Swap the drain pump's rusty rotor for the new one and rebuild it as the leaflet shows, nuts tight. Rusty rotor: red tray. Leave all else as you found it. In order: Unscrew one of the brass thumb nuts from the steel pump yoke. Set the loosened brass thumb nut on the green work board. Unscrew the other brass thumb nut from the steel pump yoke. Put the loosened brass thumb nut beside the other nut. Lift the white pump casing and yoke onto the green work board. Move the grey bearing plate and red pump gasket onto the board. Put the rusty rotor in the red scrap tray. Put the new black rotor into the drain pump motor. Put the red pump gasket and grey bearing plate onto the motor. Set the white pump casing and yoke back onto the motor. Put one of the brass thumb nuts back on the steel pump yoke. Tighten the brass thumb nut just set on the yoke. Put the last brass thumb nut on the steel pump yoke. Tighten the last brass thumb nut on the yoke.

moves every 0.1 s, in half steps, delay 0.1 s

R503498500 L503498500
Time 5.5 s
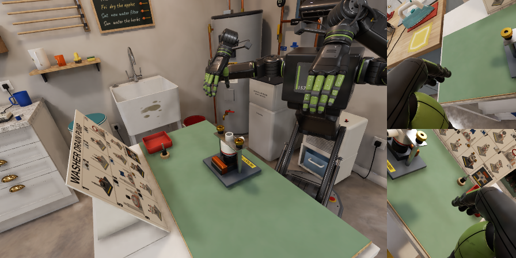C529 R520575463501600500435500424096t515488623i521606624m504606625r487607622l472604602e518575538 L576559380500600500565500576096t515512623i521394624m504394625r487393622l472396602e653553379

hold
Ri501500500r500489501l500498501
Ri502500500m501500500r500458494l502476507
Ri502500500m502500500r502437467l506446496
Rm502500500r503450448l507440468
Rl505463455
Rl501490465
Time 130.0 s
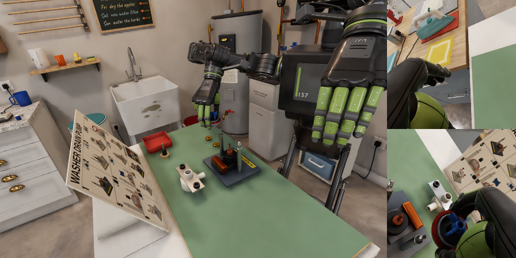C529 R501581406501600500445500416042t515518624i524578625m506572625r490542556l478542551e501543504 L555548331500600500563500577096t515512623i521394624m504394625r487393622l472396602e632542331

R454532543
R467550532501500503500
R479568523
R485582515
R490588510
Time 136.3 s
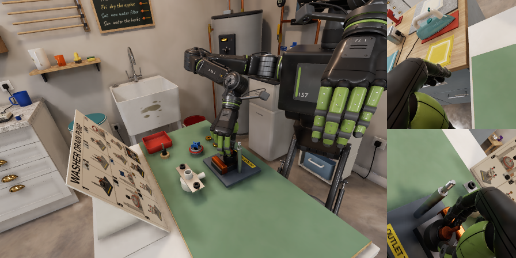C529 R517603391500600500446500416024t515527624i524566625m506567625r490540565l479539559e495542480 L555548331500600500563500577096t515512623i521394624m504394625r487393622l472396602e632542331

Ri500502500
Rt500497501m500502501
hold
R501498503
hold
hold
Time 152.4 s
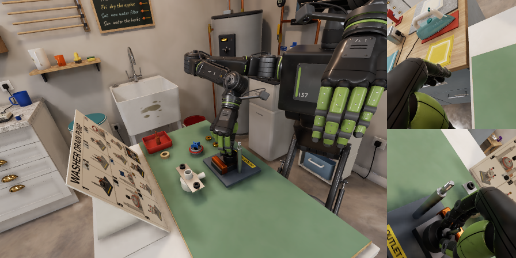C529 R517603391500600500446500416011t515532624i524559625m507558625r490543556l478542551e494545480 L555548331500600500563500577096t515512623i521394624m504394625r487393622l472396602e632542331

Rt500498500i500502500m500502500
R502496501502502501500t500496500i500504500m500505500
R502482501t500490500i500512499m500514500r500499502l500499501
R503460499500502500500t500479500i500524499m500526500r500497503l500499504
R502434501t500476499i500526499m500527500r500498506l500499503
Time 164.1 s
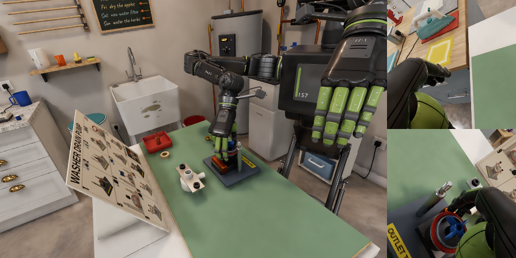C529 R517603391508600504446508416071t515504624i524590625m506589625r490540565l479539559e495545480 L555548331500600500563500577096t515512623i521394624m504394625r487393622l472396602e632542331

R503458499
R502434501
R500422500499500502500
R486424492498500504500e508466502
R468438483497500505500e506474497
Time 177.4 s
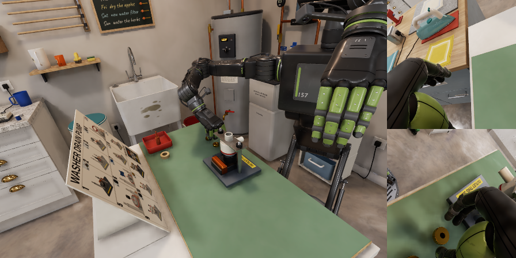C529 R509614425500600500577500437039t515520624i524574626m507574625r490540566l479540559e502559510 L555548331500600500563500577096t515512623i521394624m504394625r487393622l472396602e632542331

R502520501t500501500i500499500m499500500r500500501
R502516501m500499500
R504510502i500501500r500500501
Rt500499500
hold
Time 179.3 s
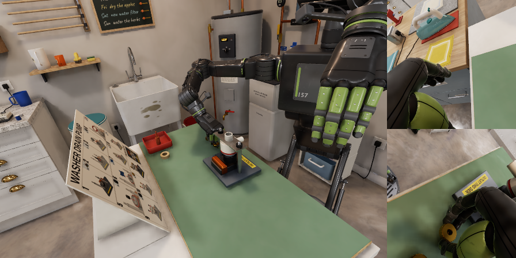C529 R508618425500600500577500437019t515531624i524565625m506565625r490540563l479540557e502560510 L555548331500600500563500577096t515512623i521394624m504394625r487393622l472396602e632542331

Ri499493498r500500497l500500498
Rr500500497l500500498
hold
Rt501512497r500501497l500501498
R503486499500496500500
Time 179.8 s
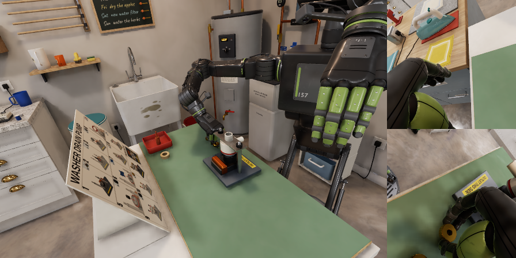C529 R509618425500600500577500437019t515530624i524565625m506564625r491540559l479540554e502560510 L555548331500600500563500577096t515512623i521394624m504394625r487393622l472396602e632542331

R503468499500490500500
R505444496499476502500r499501499l500501499
R506422492501458503500e482480458 Le500500500
R508406489502444501500e475470437
R508394486502434501500r500502499l500500499
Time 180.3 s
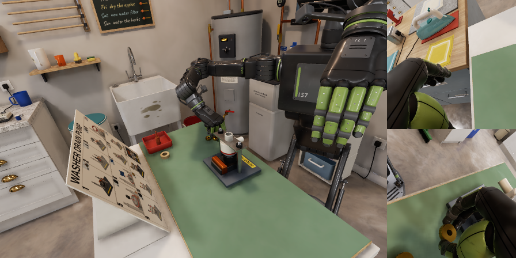C529 R509608424500600500587500451019t515530624i524565625m506564625r490541557l478541552e500558506 L555547331500600500563500577096t515512623i521394624m504394625r487393622l472396602e632542331

R509394482500430500500
R512398477500428500500
R517420464502426501500
R523448440501422503500e494464367
R531472417501418503500e507462352
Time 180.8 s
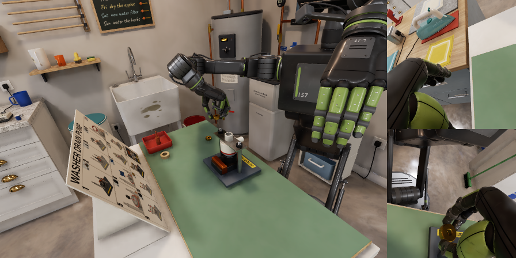C529 R511582418500600499599500513019t515530624i524565625m506564625r490543556l478541551e494549483 L555548331500600500563500577096t515512623i521394624m504394625r487393622l472396602e632542331

R537488402501416503500e529434348
R538498396501414503500e558402350
R536498399499416502500e587392356
R533500409499424502500e600412370
R529504425499436502500e593444394
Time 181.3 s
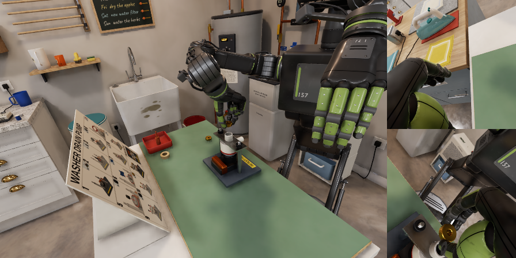C529 R519579392501600501561499579019t515530624i524565625m506564625r490543556l478541551e505530444 L555548331500600500563500577096t515512623i521394624m504394625r487393622l472396602e632542331

R520512445497454501500e568478425
R512520465497476501500
R504518484499490502500
R502508496
hold
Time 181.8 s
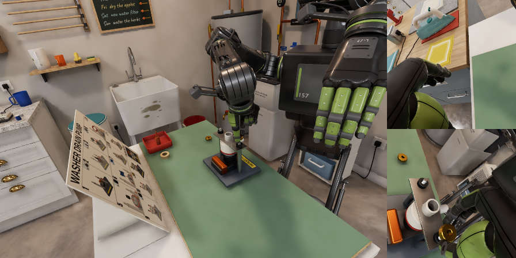C529 R523583378500600501530499595019t515530624i524565625m506564625r490543556l478541551e520524426 L556548331500600500563500577096t515512623i521394624m504394625r487393622l472396602e632542331

R503498504498500499500
hold
hold
R502500501
R502502501
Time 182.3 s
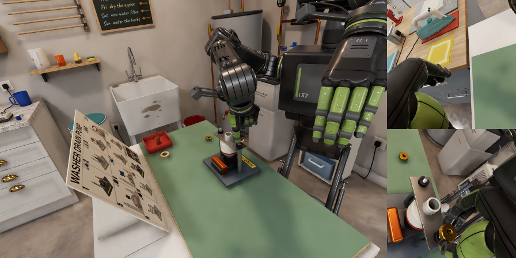C529 R523583379500600500530500595019t515530624i524565625m506564625r490543556l478541551e520524426 L556547331500600500563500577096t515512623i521394624m504394625r487393622l472396602e632542331

R502504501
R501506503e493514496
R501506503e490516497
R501506503e495512497
R501508503e497510496
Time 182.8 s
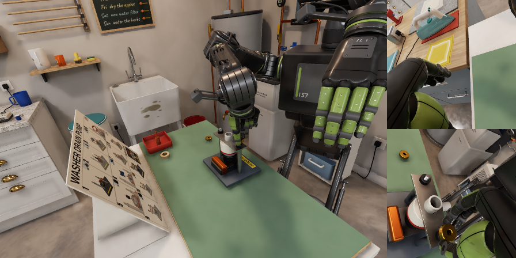C529 R524585378500600500530500596019t515530624i524564625m506564625r490543556l478541551e519526426 L556547331500600500563500577096t515512623i521394624m504394625r487393622l472396602e632542331

R501498503e502502496
Re502500496
hold
R501498503
hold
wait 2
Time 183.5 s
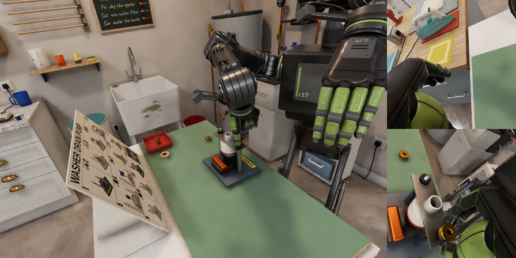C529 R524585378500600500530500595019t515530624i524564625m506564624r490543556l478541551e519526426 L556548331500600500563500577096t515512623i521394624m504394625r487393622l472396602e632542331

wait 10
R501500503500504500500
R501502503500512500500
R501500503500532500500t500513497m500496499e483522507
R501500503500558500500
R500500504498586499500
R500500504498608499500
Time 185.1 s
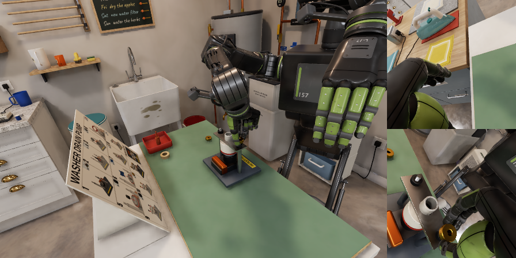C529 R524585378500600500551500586019t514530624i524564625m506565625r490543556l478541551e515529428 L556548331500600500563500577096t515512623i521394624m504394625r487393622l472396602e632542331

R501500503499620497500e441526577
R501498503500622496500e434544594
R500498504500622496500t503512496m500494498
R501496503499622497500
R502496501498620499500
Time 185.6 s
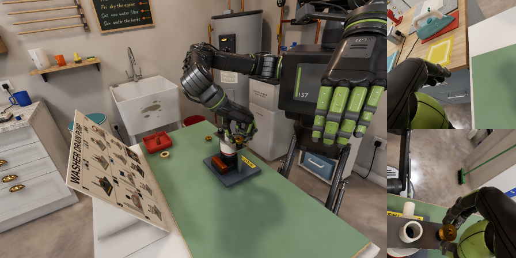C529 R523585379500600500600500497019t513531624i524564625m506565625r490543556l478541551e501535450 L555547331500600500563500577096t515512623i521394624m504394625r487393622l472396602e632542331

R502496501499618497500e495470597
R502496501499608497500
R502496501499596497500
R504496502498588499500e534428534
R504496500498578499500
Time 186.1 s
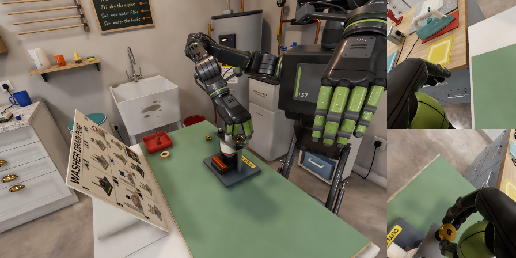C529 R523586379500600501542501409019t515531624i524565625m506565625r490543556l478541551e502522474 L555547331500600500563500577096t515512623i521394624m504394625r487393622l472396602e632542331

R505496498501570498500e561406492
R505496498501566498500
R506498501501564498500e568420471
R506498501501562498500e546452473
R504498502501562498500e526478473
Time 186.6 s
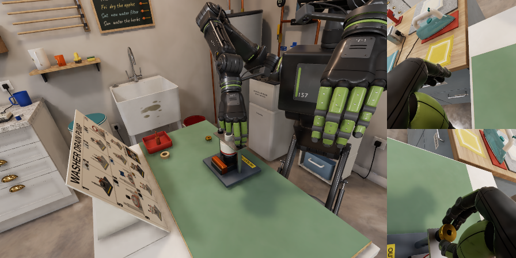C529 R523585379500600500485500401019t514530624i524564625m506565625r490543556l478541551e516503471 L555547331500600500563500577096t515512623i521394624m504394625r487393622l472396602e632542331

R504498502501562498500e509494471
R504500502503580499500e495510454
R504500502503604499500t504512497e488526430
R502500501501618498500e486540408
R502502501501622498500e509528398
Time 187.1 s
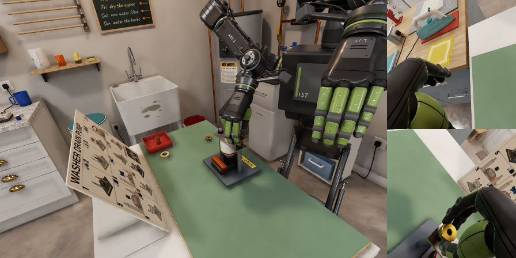C529 R524585379500600500424500435019t514530624i524564625m506565625r490543556l478541551e518502461 L555548331500600500563500577096t515512623i521394624m504394625r487393622l472396602e632542331

R502502501502622496500
R502502501504622497500
R502502501504622497500e525534411
R501502503504622497500
R499502502502622496500
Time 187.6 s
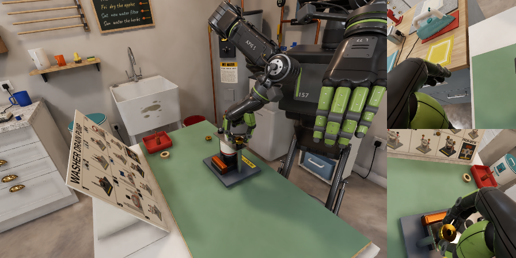C529 R524585379499600499408500540019t515530624i524564625m506564625r490543556l478541551e525508436 L556547331500600500563500577096t515512623i521394624m504394625r487393622l472396602e632542331

R499502502502620496500
R501502503501586498500
R500502504501538498500
hold
R500502504499502497500
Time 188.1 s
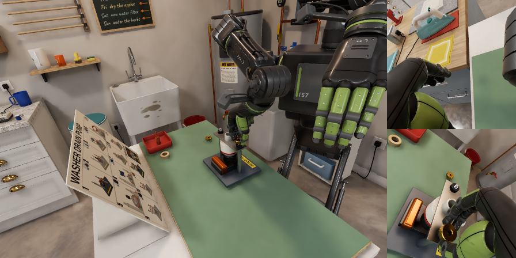C529 R524585378499600500467499594019t515530624i524564625m506564625r490543556l478541551e526516426 L556548331500600500563500577096t515512623i521394624m504394625r487393622l472396602e632542331

hold
hold
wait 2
R501498503500500500500
hold
hold
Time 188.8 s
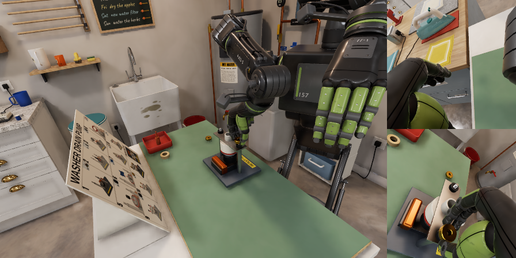C529 R524585378498600500468499595019t515530624i524564625m506564625r490543556l478541551e526516426 L556548331500600500563500577096t515512623i521394624m504394625r487393622l472396602e632542331

hold
R500500504499496497500t501511497i499496499m500496498
R500502504499488497500t500504499i500498500m500499500
R500502504501468498500t500499500i500501500m500501500
R501502503500442500500t500497500i500503500m500503500
R501500503499414502500t500497500i500504500m500504500
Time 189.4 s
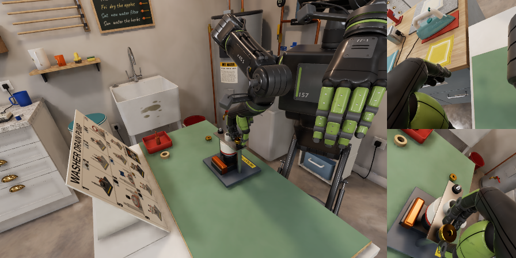C529 R524585379500600500457500590021t515528624i524565625m506564625r490543556l478541551e526515427 L556548331500600500563500577096t515512623i521394624m504394625r487393622l472396602e632542331

R502498505499392502500e484472546
R502496505499382502500t500498500i500501500r500500501l500500501
R503496504499380502500r500498504l500499504e463484573
R503496504500380500500r500499503l500499503
R501496503500378500500i500501500m500501500r500498506l501498505e444510595
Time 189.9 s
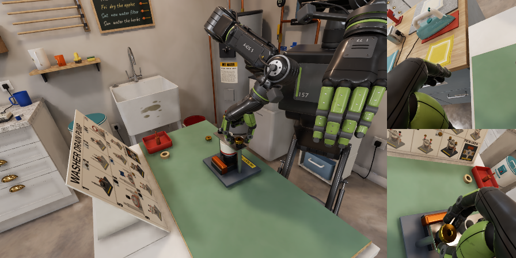C529 R524585379500600500401500516028t515525624i524568625m506568625r490542557l478541552e520510441 L556548331500600500563500577096t515512623i521394624m504394625r487393622l472396602e632542331

R501496503497380501500l501500503
R501496503497382501500r500500504l500500503e441542602
R501498503497392501500r500500502l500500502
R499498502497402501500r500500502
R499496502497410501500r500500502e469550558
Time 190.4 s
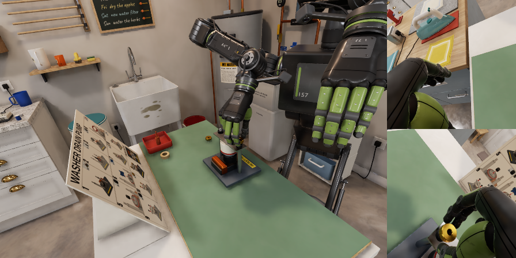C529 R524585379500600501447501415029t515525624i524569625m506569625r490541564l478540558e503520470 L555547331500600500563500577096t515512623i521394624m504394625r487393622l472396602e632542331

R498496499497416501500r500500502l501500501
R498498499497420501500
R498498499499420502500e471574507
R498498499499418502500e468596487
R499500502500416500500e474598468
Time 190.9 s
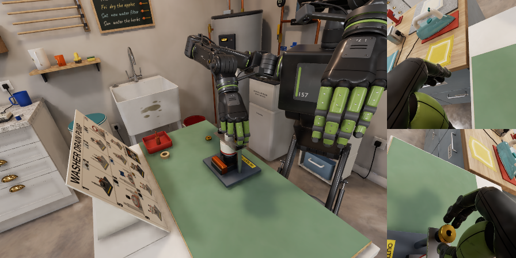C529 R524585379499600500515500401029t515525624i524569625m506569625r490540566l479540559e498532476 L555548331500600500563500577096t515512623i521394624m504394625r487393622l472396602e632542331

R499500502499410502500
R502500501499402502500
R503498499501394503500
R504498500501386503500
R504500500499382502500
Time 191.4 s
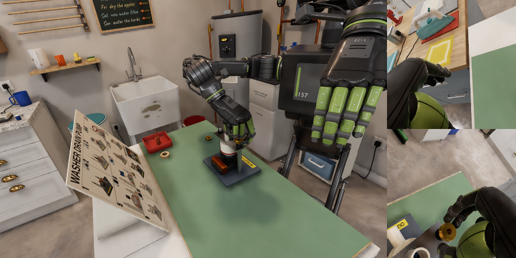C529 R523585379500600501586500448029t515525624i524569625m506569625r490540566l479540559e495549462 L555547331500600500563500577096t515512623i521394624m504394625r487393622l472396602e632542331

R504500500499378502500e537500384
R503500499500384504500
R504498500500400504500e544472419
R504500502500414504500e543442441
R502498501500418504500e552414450
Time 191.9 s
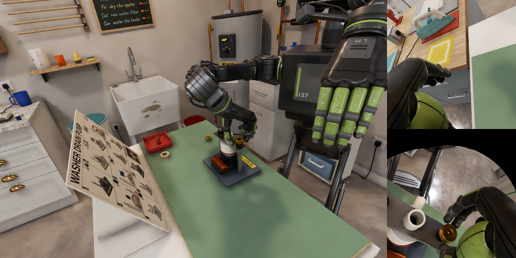C529 R524586379502600500588499548029t515525624i524569625m506569625r490540566l479540559e503548437 L555548331500600500563500577096t515512623i521394624m504394625r487393622l472396602e632542331

R501498503500414504500e563402454
R501496503498410504500e566410461
R501498503499432502500e546448473
R501498503502468501500
hold
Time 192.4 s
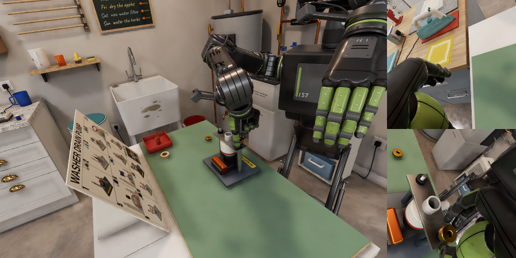C529 R524585379500600500533500594029t515525624i524569625m506569625r490540566l479540559e517527427 L556547331500600500563500577096t515512623i521394624m504394625r487393622l472396602e632542331

hold
hold
hold
hold
hold
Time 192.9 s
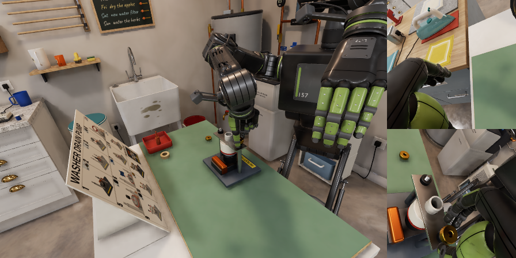C529 R524585379500600501530499596029t515525624i524569625m506569625r490540566l479540559e518527426 L555548331500600500563500577096t515512623i521394624m504394625r487393622l472396602e632542331

hold
R501500503
R501500503498502499500t500504500i500496500m500496500
R501498503498504499500
R501498503500506500500t500504500
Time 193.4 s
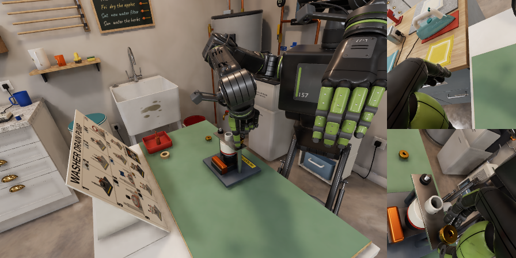C529 R524586379500600500531500595026t515526624i524567625m506567625r490540566l479540559e517527427 L556548331500600500563500577096t515512623i521394624m504394625r487393622l472396602e632542331

R501498503500506500500t500499500i500496500m500496500
R503498504500508500500m500496501
R503498504500512500500i500496501
R501498503500528500500i500496500m500502500e496502503
R499498502500550500500i500495500
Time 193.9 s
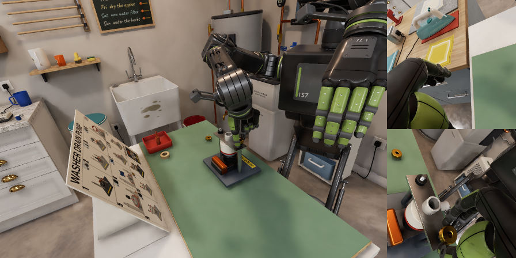C529 R524585379500600501539499592022t515525624i524562626m506563626r490540566l479540559e517527427 L556547331500600500563500577096t515512623i521394624m504394625r487393622l472396602e632542331

R499498502500582500500t501505499i499498499m500497499
R502498501498606499500t501509498i499496498m500493498r500500498l500500499e449524557
R502496501499618497500t501512498i499495498m500491498r500500497l500500497e436536581
R499496502499622497500t501511497i499494498m499491497r500500497e431550595
R499494502499622497500t501512497i498493498m499491497r500500497l501500498
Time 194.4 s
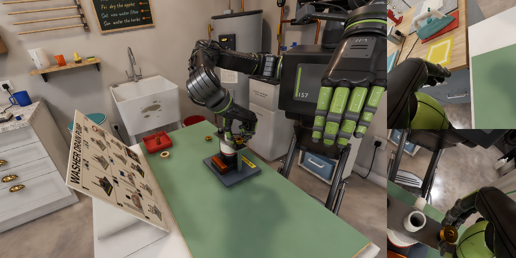C529 R524586379500600501595500530018t515529624i524561625m507564626r490540564l479540557e507532439 L555547331500600500563500577096t515512623i521394624m504394625r487393622l472396602e632542331

R499494502498622499500m499490496r500500497l501501498
R498494499498620499500r500500497l500501498
R497494501498620499500t500510497r500500497l500500498e495470597
R497494501496608498500i499492497r500500497l500500498
R499494502496594498500e520444556
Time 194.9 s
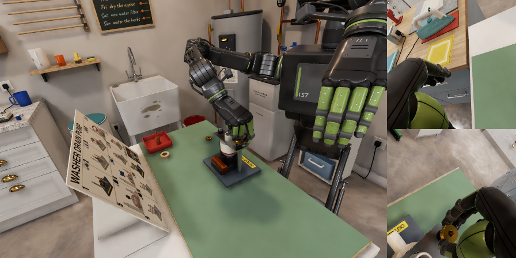C529 R524586379500600502569501428018t516530624i524562626m506564626r490540560l479540554e498532467 L556548331500600500563500577096t515512623i521394624m504394625r487393622l472396602e632542331

R499492502498588499500t499510497r500501498l500501498
R499494502499578502500
R502494501499572502500e559406495
R501494503500570500500r499501499l500501499
R501494503502570501500e576410468
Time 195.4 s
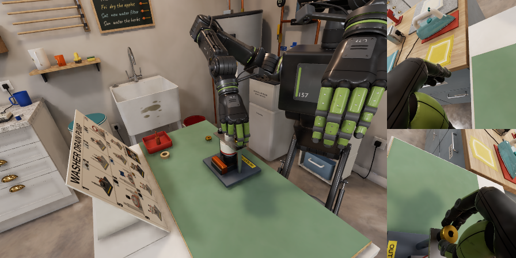C529 R524586379501600500501500400018t515530624i524561625m506564626r490541557l479541552e508513474 L555548331500600500563500577096t515512623i521394624m504394625r487393622l472396602e632542331

R502496505502568501500e556442467
R502496505502566501500r500501499e530474469
R501498507502574501500e506500463
R501498507504596502500e491518441
R499498506504614502500e484536416
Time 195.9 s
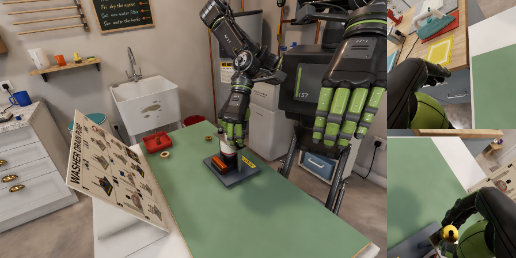C529 R524586378501600500438501422018t515530624i524561625m506565626r490542556l478542551e519501466 L555548331500600500563500577096t515512623i521394624m504394625r487393622l472396602e632542331

R499498506502622501500e498534402
R501498507503622499500
R501500507504622500500
R501500507504622500500e531526408
R502500508505620498500
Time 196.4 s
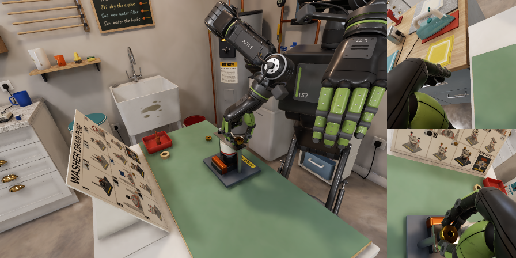C529 R523586378500600499405500532018t516529624i524560625m506563625r490543556l478542551e523508438 L556548331500600500563500577096t515512623i521394624m504394625r487393622l472396602e632542331

R502500508504622497500
R503500506504622497500
R504498505503600499500t498513497i499495499m500492497
R504498505503556499500
hold
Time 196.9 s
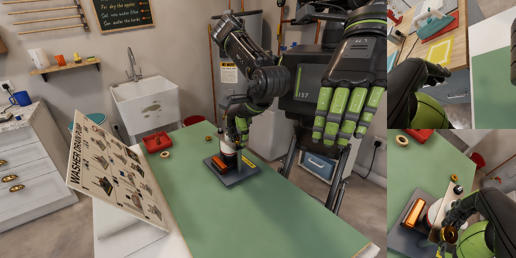C529 R523586379499600500465500594018t515528624i524560625m506563625r490543556l478542551e526515427 L555548331500600500563500577096t515512623i521394624m504394625r487393622l472396602e632542331

hold
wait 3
R501498503500500500500
hold
hold
R504498502
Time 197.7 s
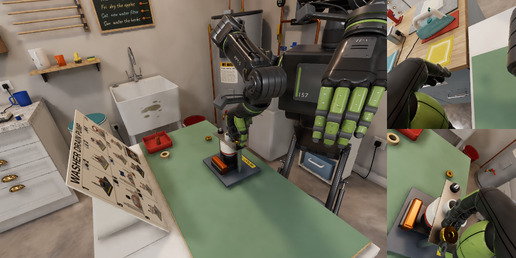C529 R523586379500600500469500595018t515528624i524559625m506563625r490543556l478542551e525516427 L556548331500600500563500577096t515512623i521394624m504394625r487393622l472396602e632542331

R501498503500500500500
hold
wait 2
R504498502500494500500t500511497i499497499m500493497
R507500504500486500500t500505499i500499500m500497499
R507500504500466500500t500499500i500501500m500501500
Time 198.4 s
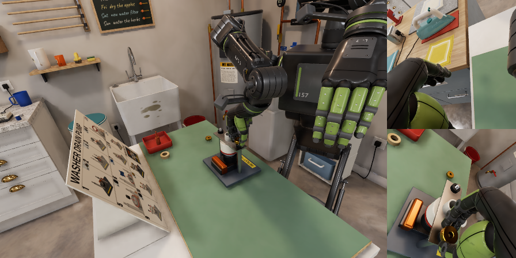C529 R523586379500600500466500594018t515528624i524560625m507563625r490543556l478542551e525516427 L556548331500600500563500577096t515512623i521394624m504394625r487393622l472396602e632542331

R505498503500442500500t499497500i500502500m500503500
R504498505500412500500t498495500i500504500m500505500
R503498504499390502500t499495500i500508500m500506500r500500503l501498502e484472546
R501498503499382502500t500498500i499508500m500504500r500499504l500499503
R501496503499380502500t500501500i499505500r500497504l501498506
